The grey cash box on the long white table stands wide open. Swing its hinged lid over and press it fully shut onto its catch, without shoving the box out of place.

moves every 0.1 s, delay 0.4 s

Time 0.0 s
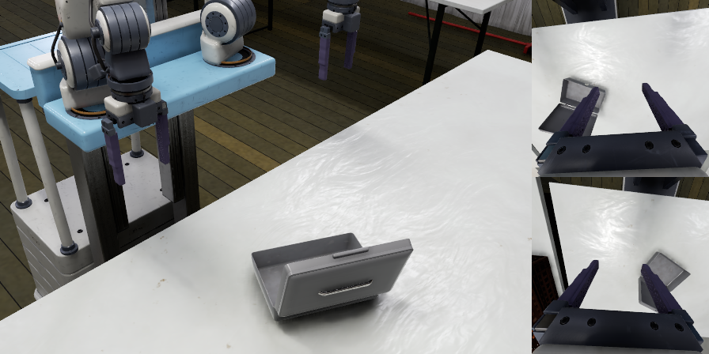C536 R449642443500600500571500570080e420537496 L543639540500600500571500570080e487536568

hold
L499503489500498500500
L498508471499495500500
L497513453498492499500
L497516441497489499500
L496517435496486499500
L496518432495484499500
L496518431495483499500
L496518430494482499500
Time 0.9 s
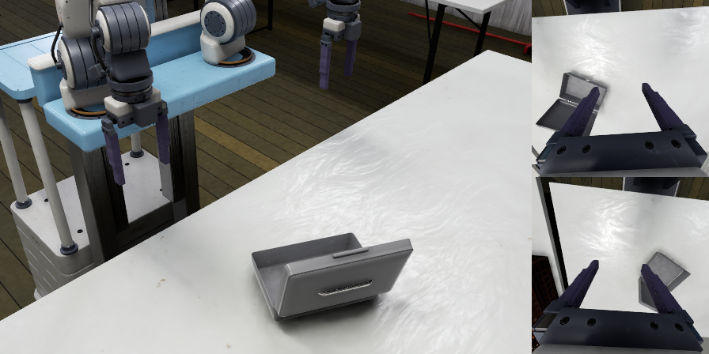C536 R449642443500600500571500570080e420537496 L542642531500600499567500574080e490536566

L496518430493480499500
L496518430492479500500
L496518431491478500500
L496518432490478500500
L496517433490478501500
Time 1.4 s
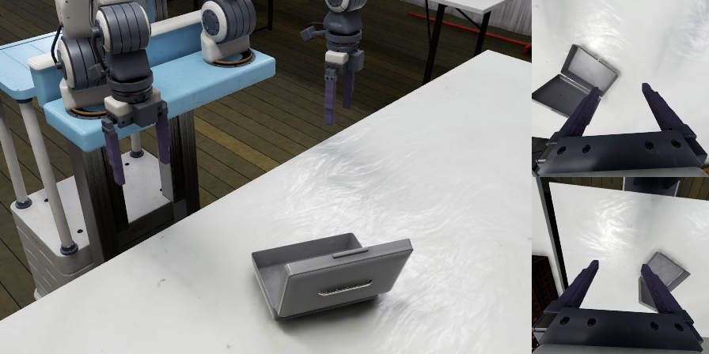C536 R449642443500600500571500570080e420537496 L541649503503600494549504587080e499540552

L496516435490478502500
L497516437489478502500
L497516439489478502500
L497515440489478503500
L497514441489478504500
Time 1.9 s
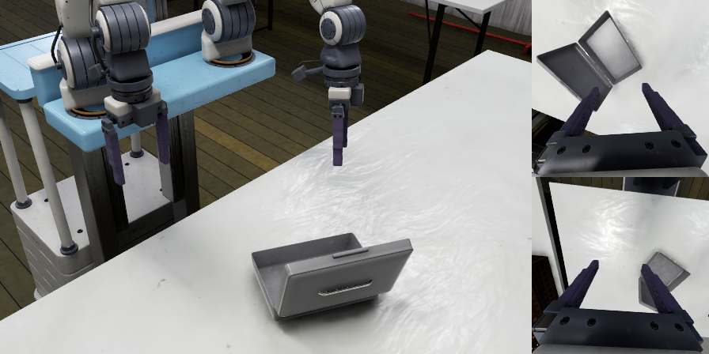C536 R449642443500600500571500570080e420537496 L539656476506598484521515597080e504547537

L497514443488479504500
L497513446488480504500
L497510457490484504500
L498506474
hold
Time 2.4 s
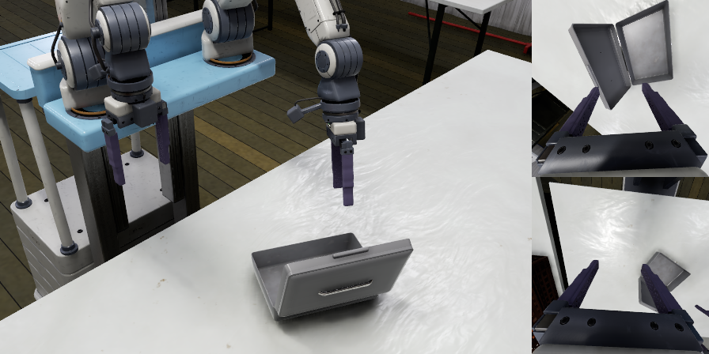C536 R449642443500600500571500570080e420537496 L539662451509596472490529595080e506557523

hold
L500500499
hold
L501502499500500499500
L502510495501499498500
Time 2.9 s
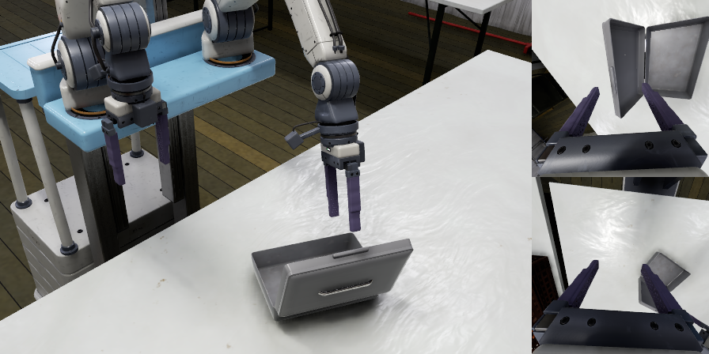C536 R449642443500600500571500570080e420537496 L538666438511593464473537589080e506564515

L504521491501499496500
L505531487
L506537485501499498494
L506540484
L504539487500500499480
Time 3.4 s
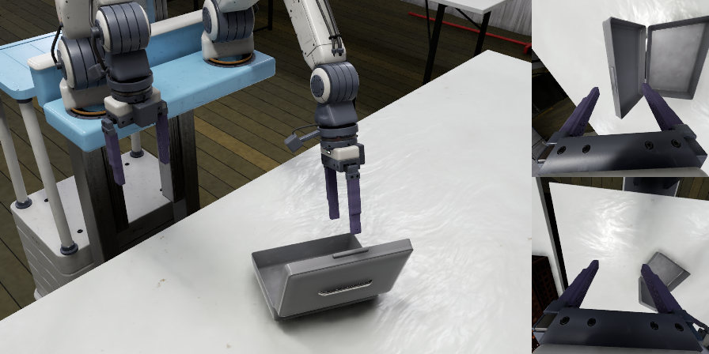C536 R449642443500600500571500570080e420537496 L538667437512593465473537589080e506565515

L500528498498500499500
L496514512496500498489
L491499529494500498500
L486496547494499497497
L483497558494499497500
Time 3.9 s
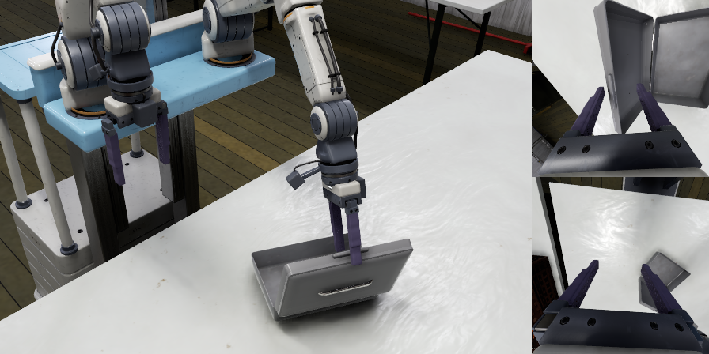C536 R449642443500600500571500570080e420537496 L540682432515593466473537589060e508576507

L481503564493499496512
L481513564493499496500
L482522562492499496522
L485532555492499496500
L487539547492499496506
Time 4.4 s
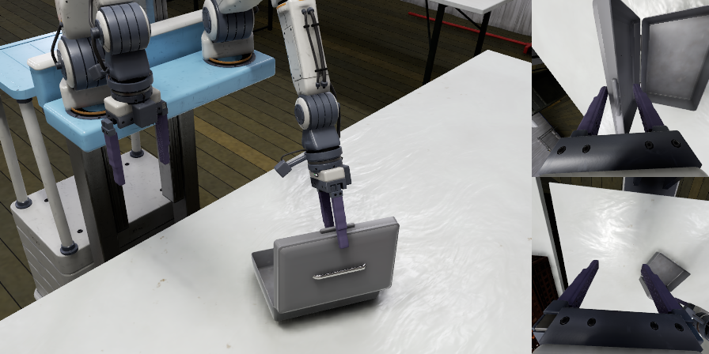C536 R449642443500600500571500570080e420537496 L536682445519588457474546585047e506568512

L489543537493499497500
L491542529493500497500
L492538526
L492533527497500499500
L491526529
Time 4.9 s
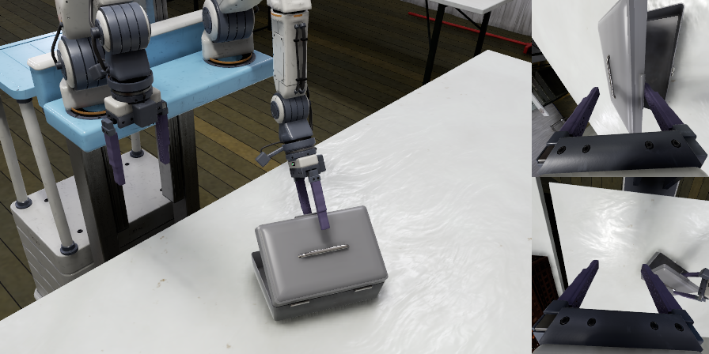C536 R449642443500600500571500570080e420537496 L530692466524583449476556579080e508567513

L490523531
L492523526
L494524520
L496524512
L498522506
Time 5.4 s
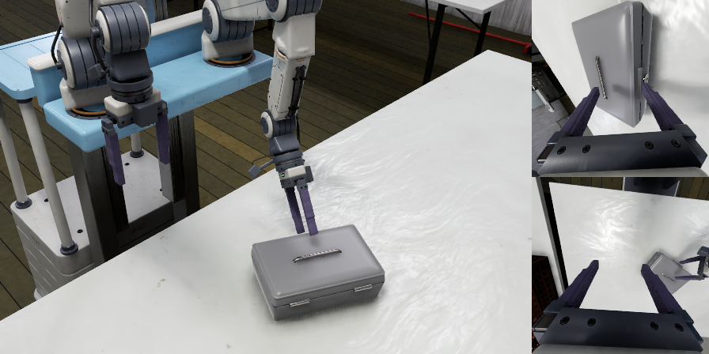C536 R449642443500600500571500570080e420537496 L526707479526578444477562575080e514584505

L499519503
L500516501
hold
hold
hold
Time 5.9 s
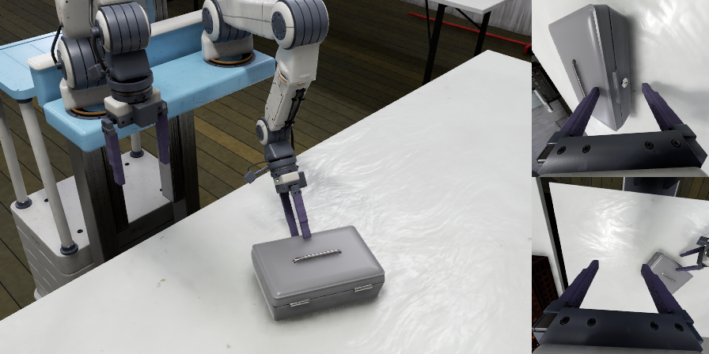C536 R449642443500600500571500570080e420537496 L524716485526578443477562575080e517596502

hold
L500511503
L500497502
L500480500
L503459492
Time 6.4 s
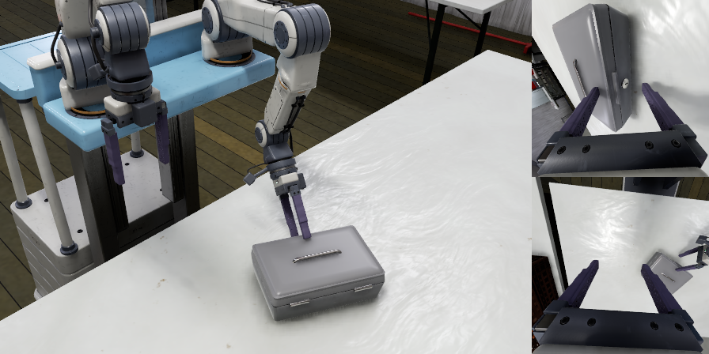C536 R449642444500600500571500570080e420536496 L524717485527575439478566572080e519600501

L505441482
L507435476
L507437475
L506454481
L503474490
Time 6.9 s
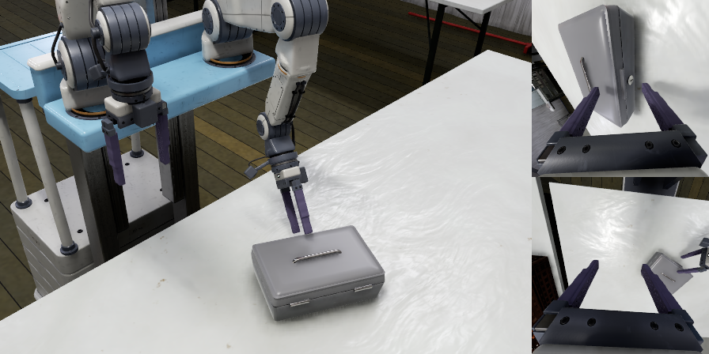C536 R449642443500600500571500570080e420537496 L524712484526578443477563574080e517592503

hold
hold
hold
hold
hold
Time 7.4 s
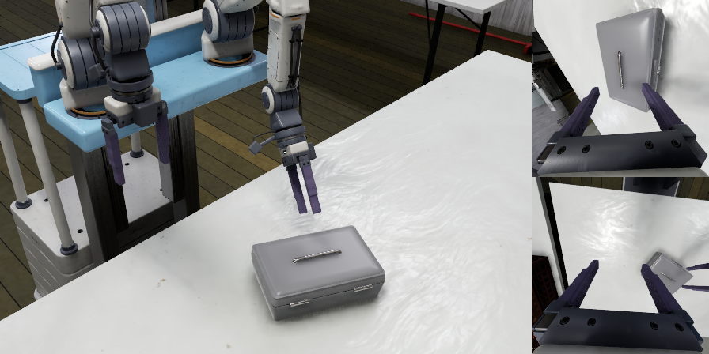C536 R449642443500600500571500570080e420537496 L527691476526579444477562575080e509567514

hold
hold
hold
hold
hold
